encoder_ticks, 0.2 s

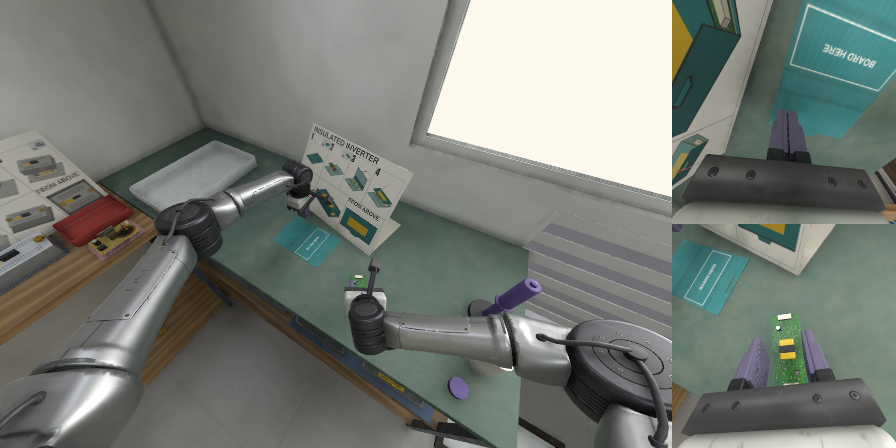R joints 86 8 -117 108 -156 66 102, 489 90 74, 68 32 -66, 42 -91 0, 42. L joints 75 37 -83 50 -98 81 -79, 666 390 57, -1 -1 -100, -100 3 1, 0. Torso joints 329. Base. Head 27 50. Camera 229 35 654, 57 29 -77, 45 -89 0
3030,2136,722,3279,272,2803,3212,42,2897,2467,1107,2617,938,2969,1150,0,329,0,0,2048,2355,2617

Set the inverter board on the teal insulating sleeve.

3023,2129,724,3275,276,2818,3218,42,2899,2415,1109,2483,940,2955,1068,5,329,0,0,2048,2355,2617
